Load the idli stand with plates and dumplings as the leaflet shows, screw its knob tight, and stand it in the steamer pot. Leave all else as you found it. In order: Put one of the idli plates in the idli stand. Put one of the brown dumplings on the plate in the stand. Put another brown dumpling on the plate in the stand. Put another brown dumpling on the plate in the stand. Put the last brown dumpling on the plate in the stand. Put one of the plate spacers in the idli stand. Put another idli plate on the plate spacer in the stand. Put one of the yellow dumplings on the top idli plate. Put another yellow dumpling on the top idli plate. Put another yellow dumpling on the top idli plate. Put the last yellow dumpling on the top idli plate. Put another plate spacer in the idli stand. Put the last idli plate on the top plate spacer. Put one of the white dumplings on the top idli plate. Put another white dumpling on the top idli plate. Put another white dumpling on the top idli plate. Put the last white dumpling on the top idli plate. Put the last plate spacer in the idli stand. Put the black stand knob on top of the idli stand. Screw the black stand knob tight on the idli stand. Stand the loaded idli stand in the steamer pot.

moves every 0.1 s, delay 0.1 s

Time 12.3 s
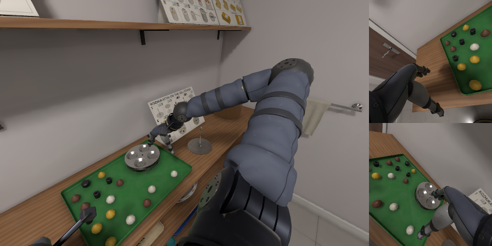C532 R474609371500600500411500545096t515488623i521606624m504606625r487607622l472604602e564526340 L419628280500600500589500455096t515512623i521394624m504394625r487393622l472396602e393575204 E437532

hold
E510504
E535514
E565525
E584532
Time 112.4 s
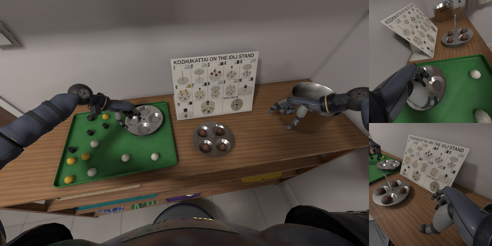C555 R598622340455587478456500590052t515501624i515592625m506544574r490540566l478539560e632578250 L435636343517596479422500437029t515484625i515423625m506457574r490460566l479461559e375581267 E497555

L446508499497488497500e488492482
L446508500497488497500
L446508500498489498500
L448508500498490498500
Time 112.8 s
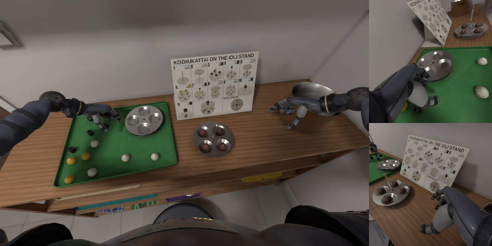C555 R598622340455587478456500590052t515501624i515592625m506544574r490540566l478539560e632578250 L411640343526594479435500424029t515484625i515423625m506457574r490460566l479461559e371579260 E497555

L450508499498491498500
L456507499498492498500
L462505500499493498500
L471503500499495499500
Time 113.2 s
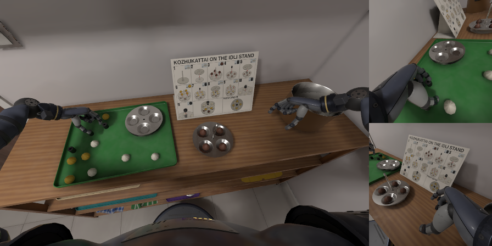C555 R598622340455587478456500590052t515501624i515592625m506544574r490540566l478539560e632578250 L391643343532593480446500416029t515484625i515423625m506457574r490460566l479461559e371579258 E497555

L479502500499497500500
L488500500500498500500
hold
hold
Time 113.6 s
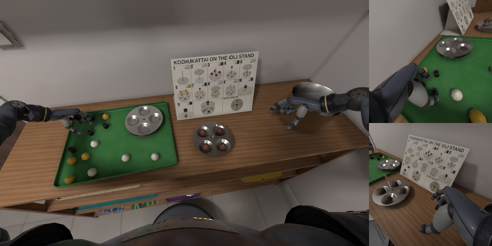C555 R598622340455587478456500590052t515501624i515592625m506544574r490540566l478539560e632578250 L383644343534592481450500413029t515484625i515423625m506457574r490460566l479461559e371580259 E497555

hold
L500508500t500494500i500505500
L500516501
L501519501t500495500i500505500e505506508
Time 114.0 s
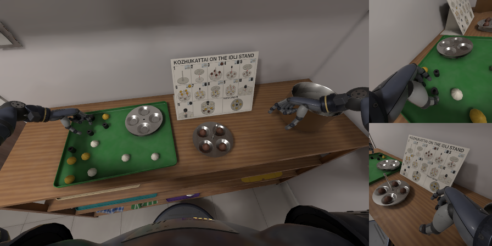C555 R598622340455587478456500590052t515501624i515592625m506544574r490540566l478539560e632578250 L383646343534592481450500413025t515481625i515426625m507457574r490460566l479461559e372581260 E497555

L501518500t500495500i500505500
L500513500500500500500t500496500i500505500
L500508500t500495500i500505500
L500503500t500495500i500506500
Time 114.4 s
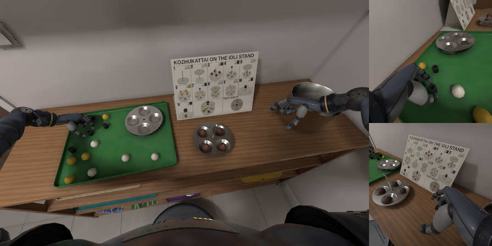C555 R598622340455587478456500590052t515501624i515592625m506544574r490540566l478539560e632578250 L383653343534592481450500413017t515476625i515431626m507457574r490460566l479461559e374583262 E497555

Lt500495500i500506500
Lt500495500i500506500
Lt500499500i500502500
Lt501495498i501505498m500500499
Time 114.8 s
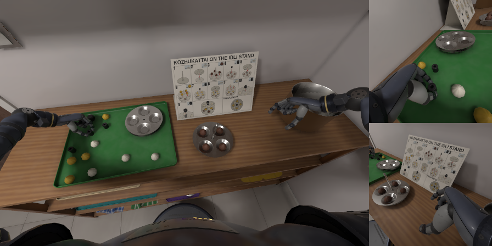C555 R598622340455587478456500590052t515501624i515592625m506544574r490540566l478539560e632578250 L383653343534592481450500413009t515471625i515437626m507457574r490460566l479461559e374584262 E497555

Lt501491497i502509497m500500497r500500497l500500498
Lt501488496i502512496
Lm500500497r500500497l501500497
L501499500m500500497r500500497
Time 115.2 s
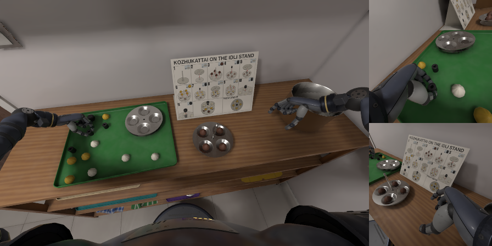C555 R598622340455587478456500590052t515501624i515592625m506544574r490540566l478539560e632578250 L383653343534592481450500413008t515470624i516438625m507457572r490460564l479461558e374584262 E497555

L505491500m500500497r500500497l501499497
L512482499m500500497r500500497
L524477498
L536476497m500500497r500499497l500500498
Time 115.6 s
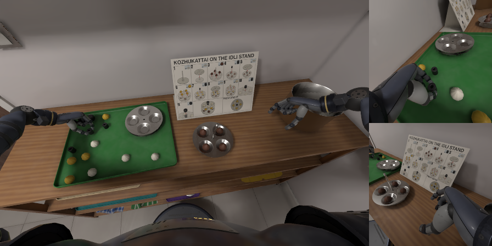C555 R598622339455587478456500590052t515501624i515592625m506544574r490540566l478539560e632578250 L387648343533592481450500413008t515470624i515438625m507456568r491460560l480460554e371580258 E497555

L544478496
L549480496m500500497l500499498
L551482497e496492498
L551484497m500499498r499499499l500499499e498493502
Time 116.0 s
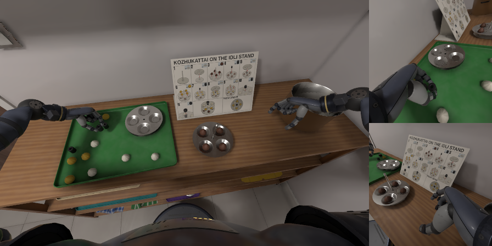C555 R598622340455587478456500590052t515501624i515592625m506544574r490540566l478539560e632578250 L404640341533592481450500413008t515470624i515438625m507456565r491459558l479460552e369577255 E497555

L552486497e500496505
L552487496
L552487496r500499499l500499499
L553488496
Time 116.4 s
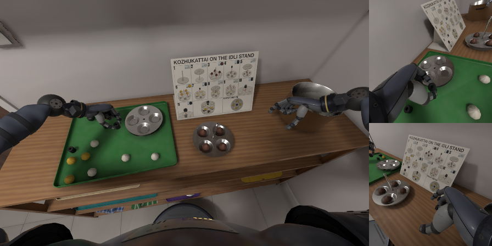C555 R598622340455587478456500590052t515501624i515592625m506544574r490540566l478539560e632578250 L427633340533592481450500413008t515470624i515438625m507455563r490459557l479459552e369575257 E497555

L553489497
L553490497
L552490496
L552490496
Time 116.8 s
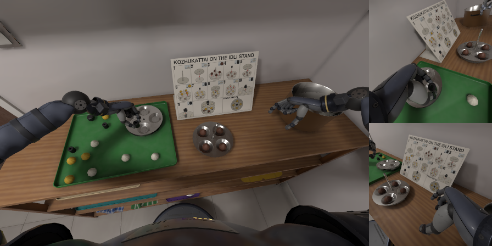C555 R598622340455587478456500590052t515501624i515592625m506544574r490540566l478539560e632578250 L451628338534592481450500413008t515470624i515438625m507455563r490458556l478458551e373578264 E497555

L553490497
L553491496e524510529
L553491496e527509529
L553491496e531511529
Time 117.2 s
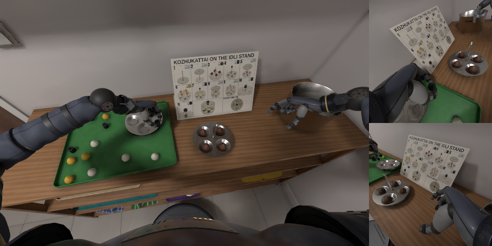C555 R598622340455587478456500590052t515501624i515592625m506544574r490540566l478539560e632578250 L474624337534592480450500413008t515470624i515438625m507455563r490458556l478458551e382583276 E497555

L553492496e534511528
L553492496
L553491497
L552492496
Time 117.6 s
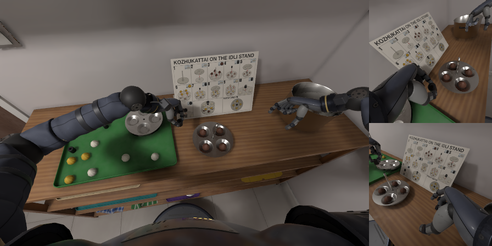C555 R598622340455587478456500590052t515501624i515592625m506544574r490540566l478539560e632578250 L498620335534592480450500413008t515470624i515438625m507455563r490458556l478458551e397588289 E497555

L550492496
L547492497
L540493497
L532495497e529497512
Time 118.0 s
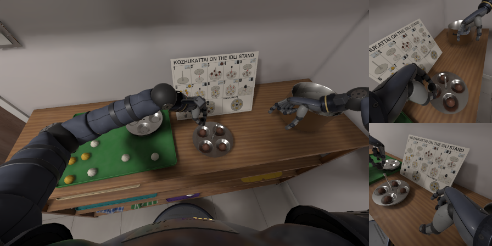C555 R598622340455587478456500590052t515501624i515592625m506544574r490540566l478539560e632578250 L520617334533592480450500413008t515470624i515438625m507455563r490458556l478458551e416590298 E497555

L524496498
L517496499
L509498499
hold
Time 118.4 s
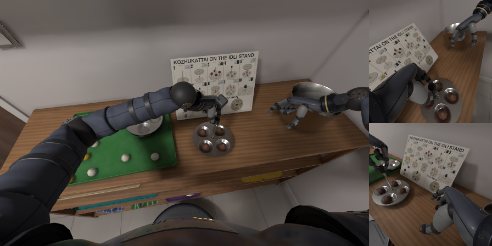C555 R598622340455587478456500590052t515501624i515592625m506544574r490540566l478539560e632578250 L532615333533592480450500413008t515470624i515438625m507455563r490458556l478458551e426589302 E497555

hold
hold
hold
L500501500
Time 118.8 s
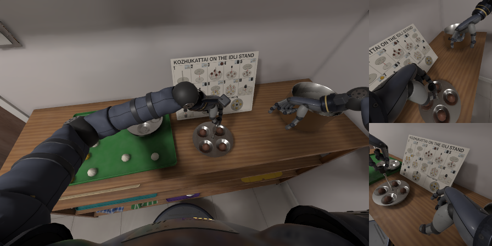C555 R598622340455587478456500590052t515501624i515592625m506544574r490540566l478539560e632578250 L532615333534592481450500413008t515470624i515438625m507455563r490458556l478458551e427589302 E497555

L500503500
L500505500
L499506500
L499506500
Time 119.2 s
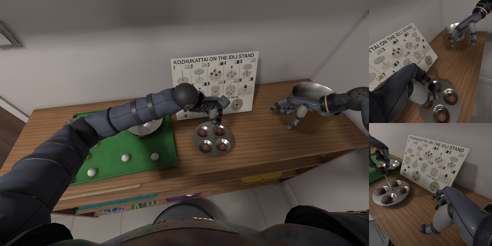C555 R598622340455587478456500590052t515501624i515592625m506544574r490540566l478539560e632578250 L532617333534592481450500413008t515470624i515438625m507455563r490458556l478458551e427590302 E497555

L500505500
hold
hold
hold
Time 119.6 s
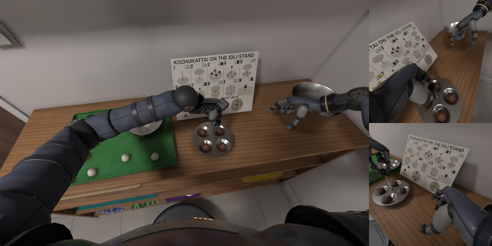C555 R598622340455587478456500590052t515501624i515592625m506544574r490540566l478539560e632578250 L532618333534592481450500413008t515470624i515438625m507455563r490458556l478458551e427591301 E497555

L499508500
L499516500
L500523499
L500527500
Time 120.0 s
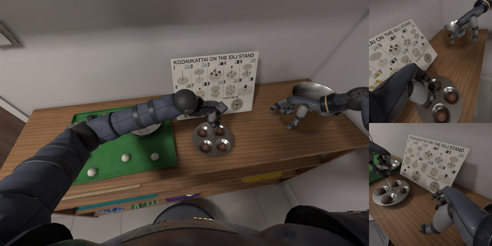C555 R598622340455587478456500590052t515501624i515592625m506544574r490540566l478539560e632578250 L532623333534592481450500413008t515470624i515438625m507455563r490458556l478458551e427593300 E497555

L500528500
L499528500
L499526499
L499523500e500506495
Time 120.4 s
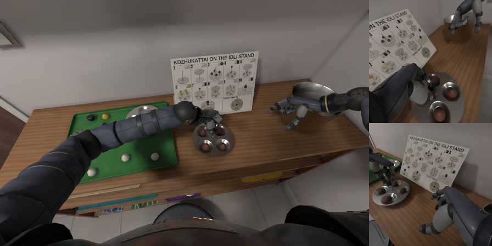C555 R598622340455587478456500590052t515501624i515592625m506544574r490540566l478539560e632578250 L532635333534592480450500413008t515470624i515438625m507455563r490458556l478458551e427598297 E497555

L500520500
L500517500
L500512499
L500509500
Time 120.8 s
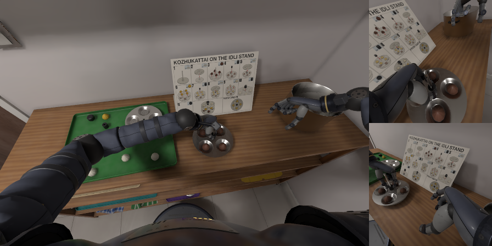C555 R598622340455587478456500590052t515501624i515592625m506544574r490540566l478539560e632578250 L532644333534592481450500413008t515470624i515438625m507455563r490458556l478458551e427602294 E497555

L500505500
hold
Lt502490498r500499500
hold
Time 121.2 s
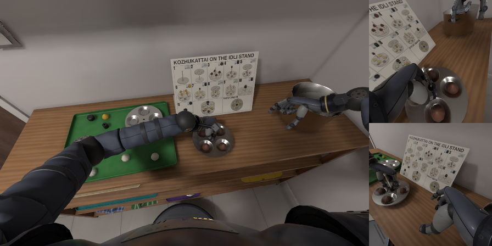C555 R598622340455587478456500590052t515501624i515592625m506544574r490540566l478539560e632578250 L532646333534592481450500413008t515470624i515438625m507455563r490458556l478458551e427602294 E497555

R498499500 Lt501492498i501509497
R487497502500501500500 Lt500497499i500503499
R474494504500502501500 L499498500t499500500i500499500r500501500
R462492506500504501500 L498497500t500502500i500498500
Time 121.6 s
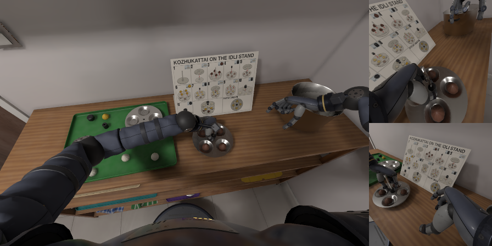C555 R594621340455586479457500590052t515501624i515592625m506544574r490540566l478539560e632578251 L532646333534592481450500413009t515471624i515437625m507455563r490457556l478458551e427602294 E497555

R454491507499505501500 L497495501t500503500i500497500
R450491507499505502500 L494492503t500504500i500496500
R448492508500505502500 L491489506t500512500i500487500m500499503r500501504l500502504
R447493508500506502500 L486486509t500519500i500480500m500500506l500501503
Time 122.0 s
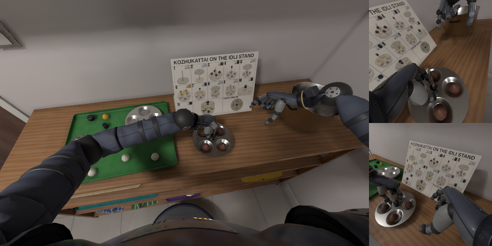C555 R573618343451585481464500593052t515501624i515592625m506544574r490540566l478539560e630581254 L530643334534592481450500413016t515475624i515433625m507455563r490458556l478458551e426601294 E497555

R448494508499506502500 L480486510t500522500i500478500r500501507l500502505
R448495508499506502500 L472492510499499499500t500515500m499500506
R447496508500507502500 L465498510499497498500i500493500m499501505r500500504l500500502
R447498507500507503500 L458502510499496497500m500501504l501500502e466494489
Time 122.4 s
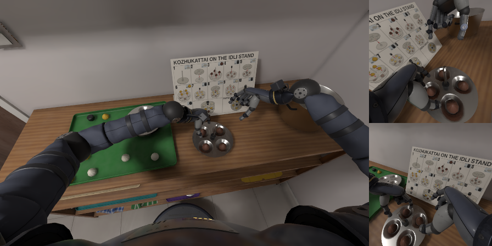C555 R547615348447584485474500596052t515501624i515592625m506544574r490540566l478539560e622591265 L518638339535592481452500412051t515498624i515408625m506456572r490459564l478461556e415597293 E497555

R448499507500507503500 L453503511498495497500r500500502
R448501507500507502500 L451503511498494497500m500500501l500500502
R448503507500506502500 L451503511498494496500l500500502
R449505508500506502500 L451503512498494496500
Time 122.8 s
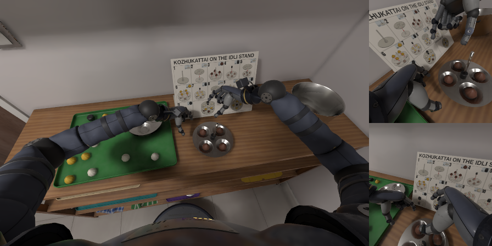C555 R527615351443582490482500598052t515501624i515592625m506544574r490540566l478539560e613598273 L500640343541589482459500409052t515499624i515408626m506456574r491459566l479460558e403595288 E497555

R449508508500507502500 L451503512498493496500
R449511507500507502500 L451503511499493496500
R450514507500506502500 L450503511499493496500e474488482
R451518507500506502500 L450504511498493496500e477487483
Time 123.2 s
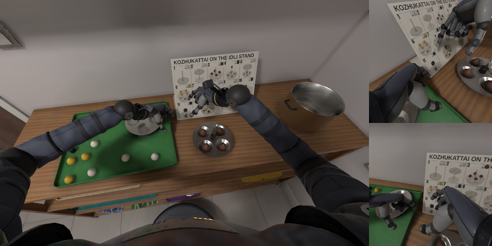C555 R501620355439579495493500600052t515501624i515592625m506544574r490540566l478539560e590611283 L476641349549586485470500405052t515499624i515408626m506456574r491459566l479461560e387590277 E497555

R453523507500506502500 L451503512498493496500e481490483
R458528506500506502500 L452503511499493495500e483492483
R464531505500506502500 L452503511499493495500
R472532503501505502500 L451503511499493496500
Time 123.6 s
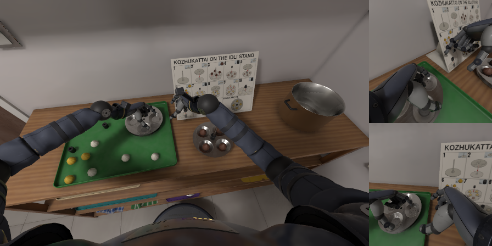C555 R484630358437578500500501600052t515501624i515592625m506544574r490540566l478539560e576616284 L457642354556582488479500402052t515499624i515408626m506456574r491459566l479461560e381587271 E497555

R480532502501503501500 L451503511499494496500
R487527501500502501500 L453503511500494497500
R491520501500502501500 L457503510500495497500
R496511501 L462502509500496497500
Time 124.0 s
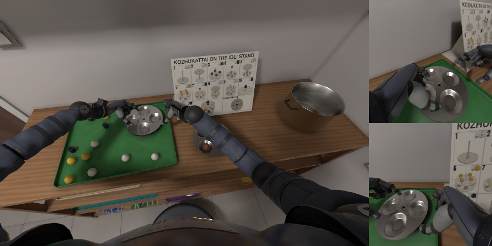C555 R475642359436577503505500600052t515501624i515592625m506544574r490540566l478539560e566620280 L436643359561579493489500401052t515499624i515408626m506456574r491459566l479461560e377586266 E497555

L468502507500497498500
L475502505499497499500
L482501505500498499500
L491500503
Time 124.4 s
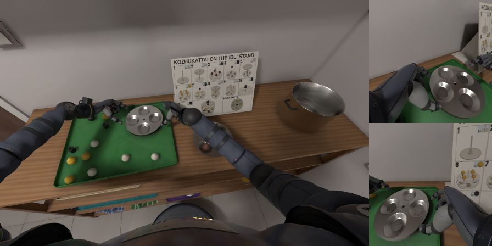C555 R474644359436576503506500600052t515501624i515592625m506544574r490540566l478539560e564621279 L422644362564577496493500400052t515499624i515408626m506456574r491459566l479461560e377588264 E497555

hold
hold
R499506500 L501506499
R498512500 L502512499499499500500
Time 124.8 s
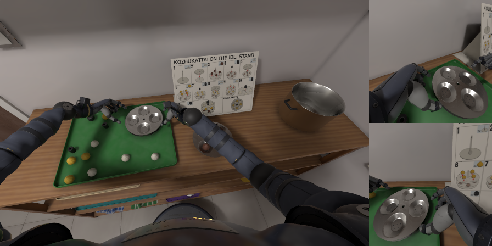C555 R474644359436576504506500600052t515501624i515592625m506544574r490540566l478539560e564621279 L421644362564577496494500400052t515499624i515408626m506456574r491459566l479461560e378588264 E497555

R498515500 L503515500
R498514501 L503515501500500500500
R498512500 L503513500
R498510500e498500500 L502510500
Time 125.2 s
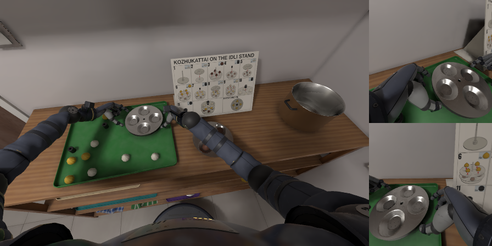C555 R473651359436576503505500600052t515501624i515592625m506544574r490540566l478539560e562622278 L422651362564577496494500400052t515499624i515408626m506456574r491459566l479461560e380592265 E497555

R495506500e496499501 L505505499
R492501500e493499502 L508501499
R490499500e492500502 L510500499
R492498501e492500502 L509498500e498496502
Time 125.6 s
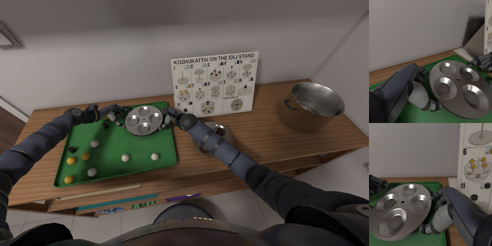C555 R470653359436577503506500600052t515501624i515592625m506544574r490540566l478539560e560622279 L425653362564577496494500400052t514499624i515408625m506456574r491459566l479461560e381593265 E497555

R494492500e495499502 L506493500
R497486500e499498503 L503487499
R499483499e500498504 L502483499t502499500
R499484499500500500500t501501501e501498504 L502484500t503499500
